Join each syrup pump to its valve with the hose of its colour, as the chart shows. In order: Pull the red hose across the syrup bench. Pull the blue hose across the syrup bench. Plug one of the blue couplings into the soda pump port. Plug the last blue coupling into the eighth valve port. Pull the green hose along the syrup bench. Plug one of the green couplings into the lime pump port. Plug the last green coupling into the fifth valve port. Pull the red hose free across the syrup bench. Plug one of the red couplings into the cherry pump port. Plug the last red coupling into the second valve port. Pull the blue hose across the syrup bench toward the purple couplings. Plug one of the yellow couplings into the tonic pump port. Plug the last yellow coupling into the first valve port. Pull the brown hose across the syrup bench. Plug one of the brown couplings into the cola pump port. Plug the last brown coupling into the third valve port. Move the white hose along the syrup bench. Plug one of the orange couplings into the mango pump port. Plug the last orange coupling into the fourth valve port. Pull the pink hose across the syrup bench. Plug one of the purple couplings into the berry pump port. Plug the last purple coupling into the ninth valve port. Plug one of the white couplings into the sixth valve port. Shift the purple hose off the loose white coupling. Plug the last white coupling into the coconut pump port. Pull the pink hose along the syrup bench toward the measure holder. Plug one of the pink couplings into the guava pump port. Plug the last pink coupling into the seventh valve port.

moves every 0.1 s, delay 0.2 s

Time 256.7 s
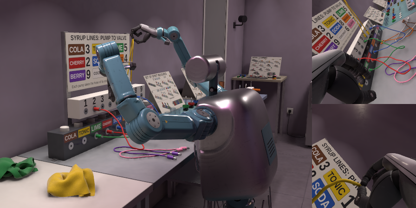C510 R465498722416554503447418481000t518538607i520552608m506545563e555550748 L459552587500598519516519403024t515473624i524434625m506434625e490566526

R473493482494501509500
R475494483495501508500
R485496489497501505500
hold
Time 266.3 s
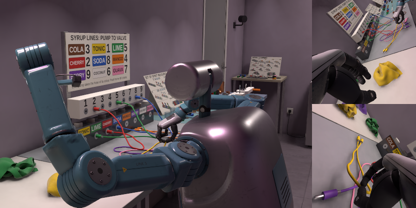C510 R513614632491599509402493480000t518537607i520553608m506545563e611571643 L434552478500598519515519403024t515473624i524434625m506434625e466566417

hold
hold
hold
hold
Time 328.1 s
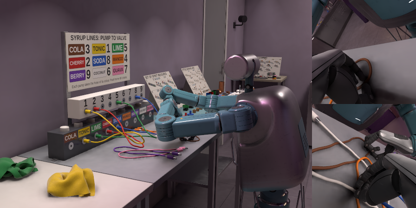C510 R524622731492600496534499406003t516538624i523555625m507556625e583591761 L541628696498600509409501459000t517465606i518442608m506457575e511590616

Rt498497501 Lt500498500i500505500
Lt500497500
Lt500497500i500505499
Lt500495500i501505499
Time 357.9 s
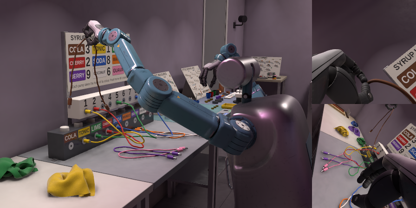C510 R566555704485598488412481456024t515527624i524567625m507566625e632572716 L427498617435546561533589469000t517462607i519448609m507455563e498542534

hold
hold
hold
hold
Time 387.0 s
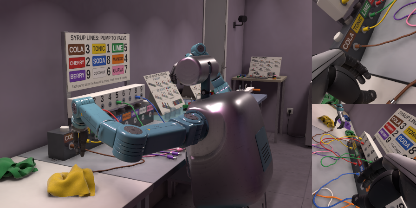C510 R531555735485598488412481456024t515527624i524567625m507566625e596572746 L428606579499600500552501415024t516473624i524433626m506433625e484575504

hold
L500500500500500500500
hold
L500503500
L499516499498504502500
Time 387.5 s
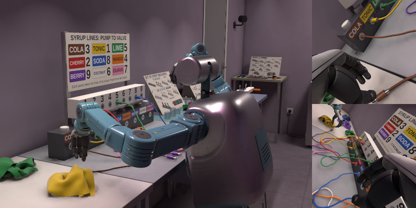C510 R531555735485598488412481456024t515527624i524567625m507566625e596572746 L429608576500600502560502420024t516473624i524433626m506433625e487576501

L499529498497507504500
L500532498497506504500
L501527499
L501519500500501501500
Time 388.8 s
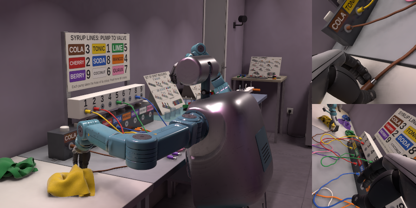C510 R531555735485598488412481456024t515527624i524567625m507566625e596572746 L429623575495600499554502416018t515470624i524438626m506436625e489578500

Li500506500m500505500
Lt500501500i500501499m500505500
Lt500499500i500502499m501500500
Lt501488497i498508498m500504498
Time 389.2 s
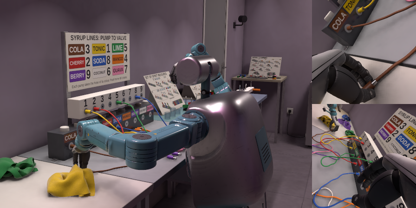C510 R531555735485598488412481456024t515527624i524567625m507566625e596572746 L428623575495600499554502416013t515469625i524442626m506441626e489578500

Lt502478493i497513496m499508496
Lt503470488i497516494m499513494
Li497516493
L500500500t504471488i497517493
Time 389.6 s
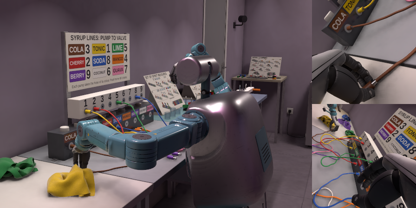C510 R531555735485598488412481456024t515527624i524567625m507566625e596572746 L428623575495600499554502416010t514467624i524443626m506442625e489578500

hold
Lm498513493
hold
Lt504475490i495512495m498511494
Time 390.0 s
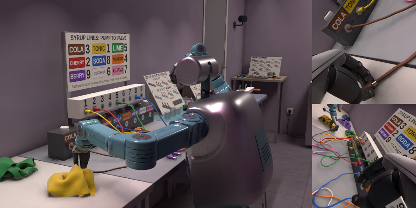C510 R531555735485598488412481456024t515527624i524567625m507566625e596572746 L428623575495600499554502416009t514468624i526444626m507442625e489578500

Lt502489497i498505498m500505498
Lt501500500i501500500m501500500
Lt500501500i501499500m501499500
Lt500501500i500498500m500498500
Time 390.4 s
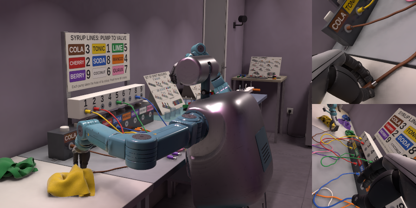C510 R531555735485598488412481456024t515527624i524567625m507566625e596572746 L428623575495600499554502416011t514469625i526443626m507442625e489578500

Lt500501500i500498500m500497500
Lt500504500i500495500m500495500
Lt501506499i499492499m500494500
Lm499496500
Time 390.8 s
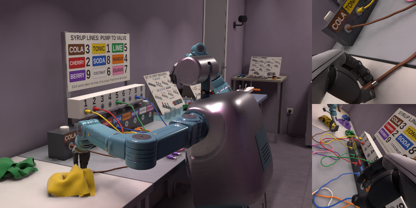C510 R531555735485598488412481456024t515527624i524567625m507566625e596572746 L428623575495600499554502416017t514471625i526440626m507438625e489578500

Lt501502500i498496500
Lt500498500
Li499500500
Lt500497500
L499501499
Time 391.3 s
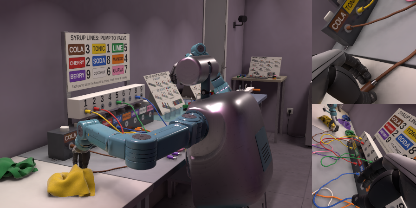C510 R531555735485598488412481456024t515527624i524567625m507566625e596572746 L428623575495600499554502416024t515473624i524434625m506434625e489578500

hold
L499502499
L499502499
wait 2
Lt499497500i500504500m500504500
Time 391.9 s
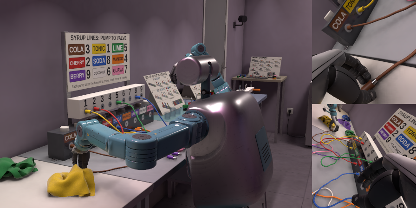C510 R531555735485598488412481456024t515527624i524567625m507566625e596572746 L428623575495600499554502416023t516472624i524434625m506434625e489578500

Lm500505500
Lt499496500i500505500m500505500
Lt499496500i500505500m500505500
Li500505500m500505500
Lt500496500i500505500m500505500
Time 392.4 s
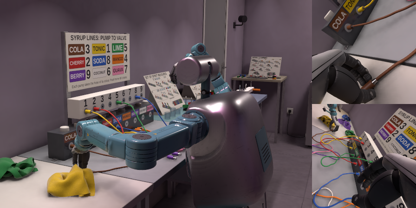C510 R531555735485598488412481456024t515527624i524567625m507566625e596572746 L428623575495600499554502416015t515469624i524439625m506440625e489578500

Lt500496499i499501499m500501499
Lt501485496i498505498m499506497
Lt502475490i498510495m499510494
Lt503472488i498513495m499512494
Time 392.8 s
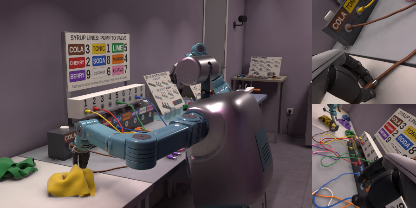C510 R531555735485598488412481456024t515527624i524567625m507566625e596572746 L428623575495600499554502416012t515469625i524441625m506442625e489578500

Lt503472489i498514495m499513494
hold
hold
hold
hold
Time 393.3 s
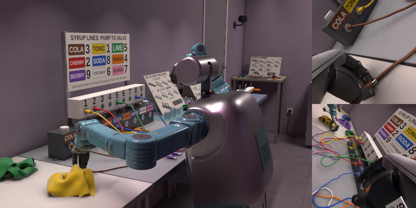C510 R531555735485598488412481456024t515527624i524567625m507566625e596572746 L428623575495600499554502416010t515467624i524442625m505442625e489578500

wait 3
L503486502501503500500
L507470504501505501500
L515460509502507502500
L522458514503509502500
L527460518504511502500
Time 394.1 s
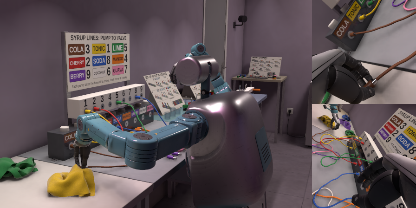C510 R531555735485598488412481456024t515527624i524567625m507566625e596572746 L431613577493600501548505413010t515467624i524442625m505442625e489577500

L529462520504512501500
L530464522505513501500
L530466524505514501500
L530468527506515501500
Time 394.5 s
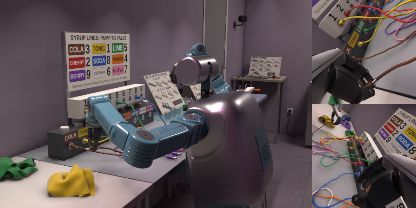C510 R531555735485598488412481456024t515527624i524567625m507566625e596572746 L443596585491599509532511406010t515467624i524442625m505442625e488575501

L527471530506515501500
L521476529506514501500
L515483525506512501500
L508491515504507500500
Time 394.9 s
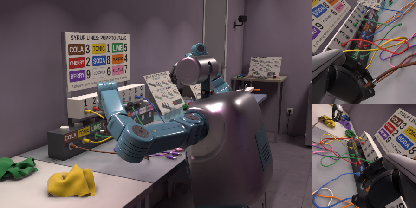C510 R531555735485598488412481456024t515527624i524567625m507566625e596572746 L454584598492598519511519403010t515466624i524442625m505442625e482572505

L502497505t502473489m500513493
hold
hold
hold
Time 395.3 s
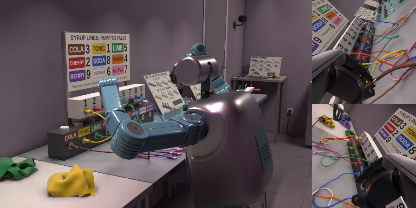C510 R531555735485598488412481456024t515527624i524567625m507566625e596572746 L456581602493597522505523403009t515467624i524442625m506442625e480571507

B500493500
B500480500
B499465500
B499453500
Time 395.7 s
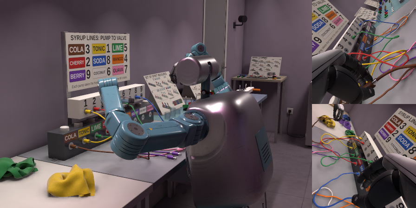C510 R532555737485598489412481456024t515527624i524567625m507566625e597572749 L458582604493597523505523403009t515467624i524442625m506442625e482572510

B499447500
B499447500
B499454500
B500465500
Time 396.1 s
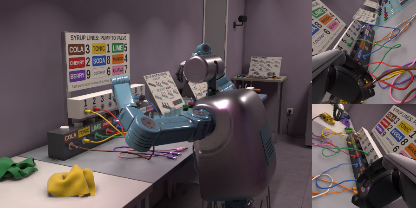C510 R543556758485598488412481456024t515527624i524567625m507566625e608572769 L468581625493597522505523403009t515467624i524442625m506442625e492572530

Li496514494 B500481499
hold
hold
hold
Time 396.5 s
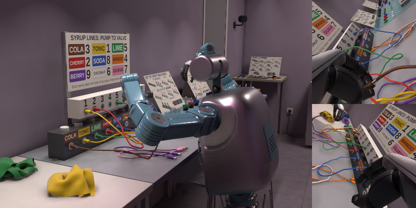C510 R548556767485598488412481456024t515527624i524567625m507566625e613572778 L473581634493597522505522403009t515466624i523442625m506442625e497572539

hold
hold
hold
L501495512502505500500
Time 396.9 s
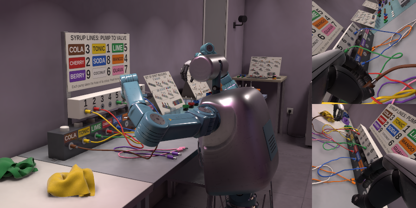C510 R548555766485598488412481456024t515527624i524567625m507566625e613572777 L473581633493597522505523403009t514466624i522442625m506442625e496572539

L502490525504511500500
L498489537506515500500
L491490542507516500500
L483492545507515499500
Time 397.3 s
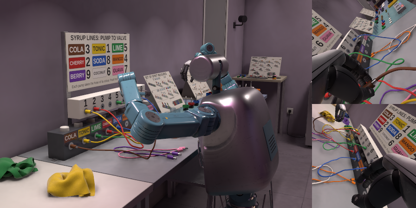C510 R548555766485598488412481456024t515527624i524567625m507566625e613572777 L473578643496596528492528404009t514466624i522442625m506442625e490570546

L476494546506514499500
L470496544506513499500e474498550
L467498542505512499500
L468498536504510500500
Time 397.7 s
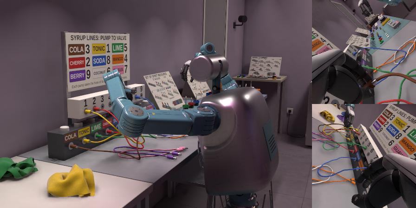C510 R547555766485598488412481456024t515527624i524567625m507566625e613572777 L464575662505593536472536411009t514466624i522442625m506442625e477569565

L470499531504508500500
L473499524503506499500
L477499517502505499500
L487499509
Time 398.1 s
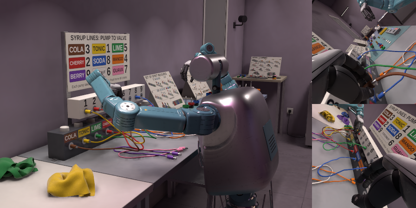C510 R547555766485598488412481456024t515527624i524567625m507566625e613572777 L451575676512591540461541418009t514466624i522442625m506442625e471570586

L495500503
hold
hold
hold
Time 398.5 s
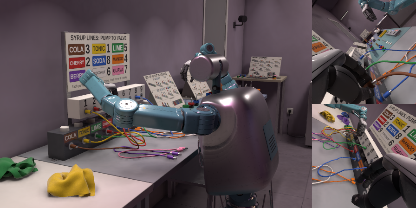C510 R548555766485598488412481456024t515527624i524567625m507566625e613572777 L448574678513590541459542419009t514466624i522442625m506442625e470569592

hold
hold
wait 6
L494506497499500498500
L488511496498501496500
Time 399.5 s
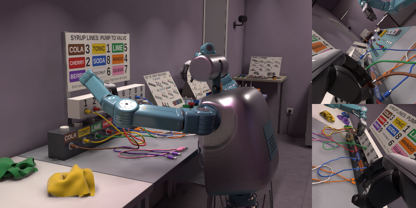C510 R548555766485598488412481456024t515527624i524567625m507566625e613572777 L448574678513590541459542419009t514466624i522442625m506442625e470569592

L487509498
L490504502
L493501503500500499500
L495500503
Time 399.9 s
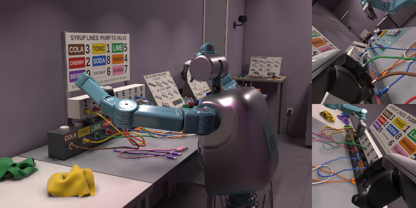C510 R547556767485598488412481456024t515527624i524567625m507566625e613572777 L443578677517591539460542419009t514466624i522442625m506442625e470570596

L495500502
L496500502
hold
hold
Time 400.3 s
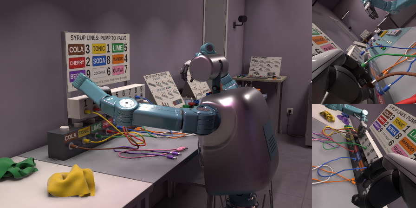C510 R548555766485598488412481456024t515527624i524567625m507566625e613572777 L441578678518590539460543419009t514466624i522442625m506442625e470569600

hold
L498500501500499501500
L497500502500499502500
L496500502501500502500
L495500502
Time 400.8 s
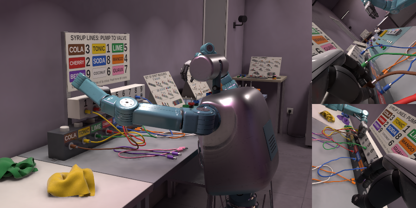C510 R548555766485598488412481456024t515527624i524567625m507566625e613572777 L441578679517591539460542419009t514466624i522442625m506442625e471569600

L494500502
L493501502
L494501502
L493501502
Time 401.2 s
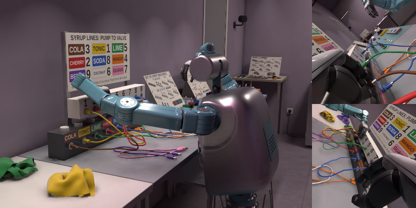C510 R548555766485598488412481456024t515527624i524567625m507566625e613572777 L439578679516590540459542419009t515466624i522442625m506442625e471568602

hold
Lt500474489
hold
hold
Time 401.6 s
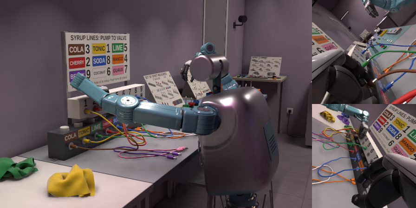C510 R548555766484598488412481456024t515527624i524567625m507566625e613572777 L439578680516590540459543419009t517466624i522442625m506442625e471568604

L494501501499500500500
L492501501499501499500
L491501501
L491502500t498474489
hold
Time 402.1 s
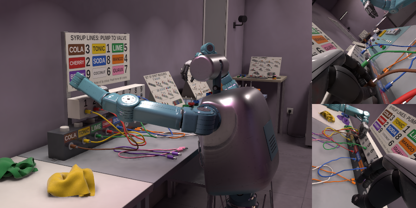C510 R548555766484598488412481456024t515527624i524567625m507566625e613572777 L438578680518591538458542420009t517466624i522442625m506442625e472566608

Lt501473489i499514495
hold
hold
L496502500t499480492i498511496m499511495
L498501500t499493498i499504499m500504499
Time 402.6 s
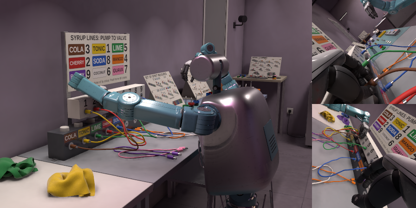C510 R548555766484598488412481456024t515527624i524567625m507566625e613572777 L437578680518591538457542420009t519465624i525441626m506441625e472566609

L500500499t500501500i499500500m500499500
L502500499t500501500i499499500
L503501499501498501500t500501500i499498500m500499500
L505501498502497503500t500502500i500497500m500498500e497505474
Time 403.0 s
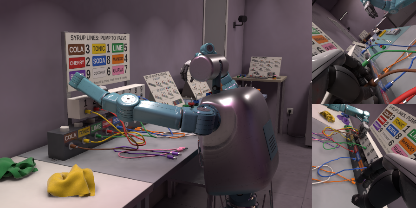C510 R547555767485598488412481456024t515527624i524567625m507566625e613572777 L438578680517591539458542419013t519468624i524440626m506440626e471567606

L506501497502497504500t500502500m500497500
L506501498502498504500t500502499
L504501499502499503500t499501500i500498500
Lt498500500
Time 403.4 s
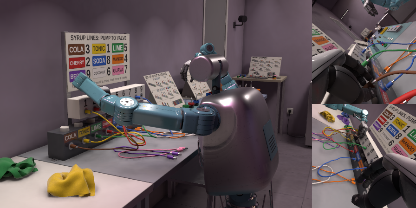C510 R548555766485598488412481456024t515527624i524567625m507566625e613572777 L440578679510590542459542419018t519470624i524437626m506437626e470569596

hold
Lt498500500i500500499
Lt498500500i500503499m500501499
Lt498495500i500506500m500506500
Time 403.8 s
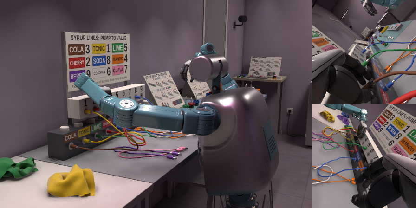C510 R548555766485598488412481456024t515527624i524567625m507566625e613572777 L440578679509590543459542419019t516470624i524436625m506437626e470569595

Li500504500m500505500
Lt500498500i500505500m500505500
Lt500501500i500506500m500500499
Lt500493498i499503499m500504498
L500501500t502481494i498506497m499508496
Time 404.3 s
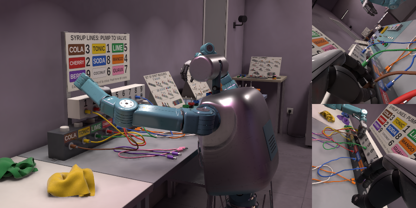C510 R548555766485598488412481456024t515527624i524567625m507566625e613572777 L440578679509590543459542419013t515469625i524441626m506441626e470569595

Lt503472490i498510495m499512495
Lt503474490
Li498511496
hold
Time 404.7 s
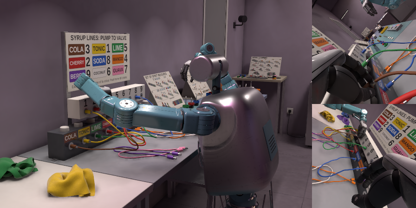C510 R548555766485598488412481456024t515527624i524567625m507566625e613572777 L440578679509590543459542419010t515466624i524442625m506441625e470569595

Li497512495m499512494
hold
hold
L499500501499500499500t503473489i498513495m500514494
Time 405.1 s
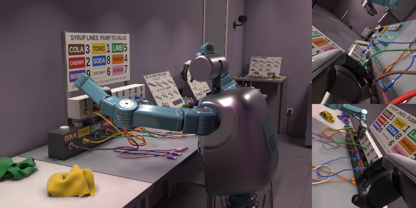C510 R548555766485598488412481456024t515527624i524567625m507566625e613572777 L440578679509590543459542419009t515466624i524442625m506442625e470569595

L498500502499500498500
L497500502
L496500502
L495501502
L493502502
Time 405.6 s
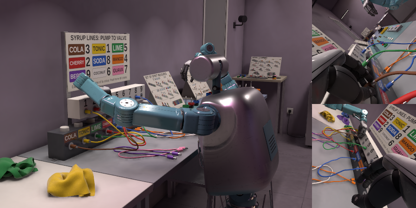C510 R548555766485598488412481456024t515527624i524567625m507566625e613572777 L440578679511590542459542419009t516466624i525442625m507442625e470569597

L493502502
hold
hold
L494502502500499499500
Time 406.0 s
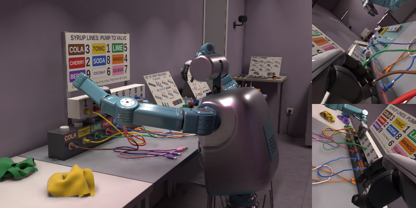C510 R548555766484598488412481456024t515527624i524567625m507566625e613572777 L439578679512590542459542419009t518466624i525442625m508442625e470569598

L494502502499499499500
L493501503499499498500t499473488
L491502502
L491502502
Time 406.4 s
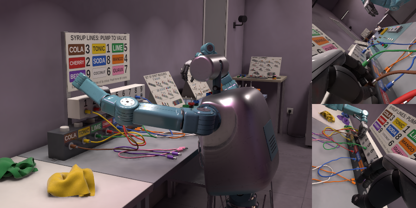C510 R548555766484598488412481456024t515527624i524567625m507566625e613572777 L439578679513590541459542419009t518466624i525442625m508442625e471568600

Lt500473488
L492503502
hold
hold
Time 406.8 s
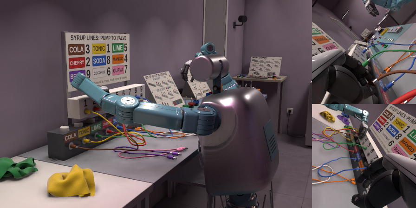C510 R548555766484598488412481456024t515527624i524567625m507566625e613572777 L438578679514590541460543419008t519465624i525441625m508441626e471568602

hold
hold
L494502501499499499500
L494502501498500498500
L493503501
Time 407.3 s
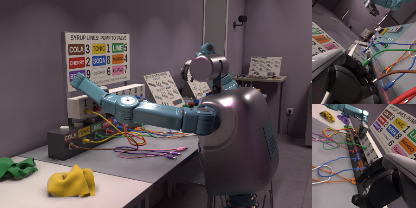C510 R548555766484598488412481456024t515527624i524567625m507566625e613572777 L438578679514590541460543419008t519465624i525441626m508441626e471567603

L493503500
L493503500
hold
L493503500500498500500
